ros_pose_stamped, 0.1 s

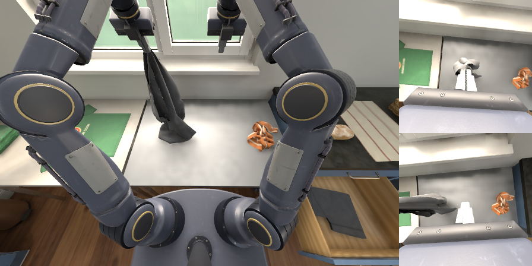R 577 -79 888, 42 0 -91, 0 -100 0, 0. L 578 195 888, 43 0 -90, 0 -100 0, 2. Base. Head 0 55. Camera 46 0 1111, 57 0 -82, 0 -100 0
right_pose: {position: {x: 0.5768, y: -0.0795, z: 0.8884}, orientation: {x: 0.976, y: -0.002, z: 0.217, w: 0.001}}
right_gripper: {position: 0.0000}
left_pose: {position: {x: 0.5782, y: 0.1948, z: 0.8881}, orientation: {x: -0.976, y: 0.000, z: -0.218, w: 0.002}}
left_gripper: {position: 0.0018}
base: {forward: 0.0000, left: 0.0000, turn_left: 0.000}
head: {pan: -0.001, tilt: 0.961}

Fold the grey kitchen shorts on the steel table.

right_gripper: {position: 0.0004}
left_pose: {position: {x: 0.5781, y: 0.1948, z: 0.8888}, orientation: {x: -0.976, y: 0.001, z: -0.219, w: 0.002}}
left_gripper: {position: 0.0000}
head: {pan: -0.003, tilt: 0.961}
